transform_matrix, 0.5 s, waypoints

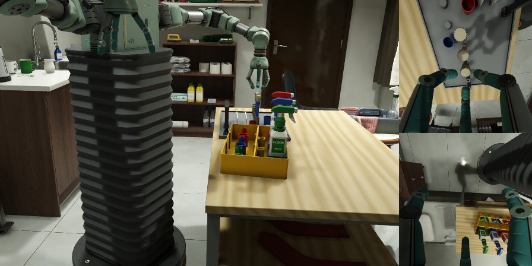R 339 -343 438, 0 0 -100, 0 100 0, 142, tips 0 -82 147, 71 41 147, -71 41 147. L 387 576 192, 0 0 -100, -65 -76 0, 36, tips 0 26 147, 22 -13 147, -23 -13 146. Base. Camera 1038 -1097 525, -48 82 -31, 86 51 1
right matrix: -1.000 0.000 -0.002 0.339 0.000 1.000 0.000 -0.343 0.002 0.000 -1.000 0.438; gripper: 0.142; thumb: 0.000 -0.082 0.147; index: 0.071 0.041 0.147; middle: -0.071 0.041 0.147
left matrix: 0.763 -0.647 0.003 0.387 -0.647 -0.763 0.000 0.576 0.003 -0.002 -1.000 0.192; gripper: 0.036; thumb: 0.000 0.026 0.147; index: 0.022 -0.013 0.147; middle: -0.023 -0.013 0.146
base: 0.000 0.000 0.000

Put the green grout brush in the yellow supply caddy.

right matrix: -1.000 0.000 -0.001 0.339 0.000 1.000 0.001 -0.343 0.001 0.001 -1.000 0.438
left matrix: 0.763 -0.647 0.003 0.387 -0.647 -0.763 0.000 0.575 0.002 -0.002 -1.000 0.133; gripper: 0.031; thumb: 0.000 0.022 0.147; index: 0.018 -0.010 0.147; middle: -0.020 -0.011 0.146
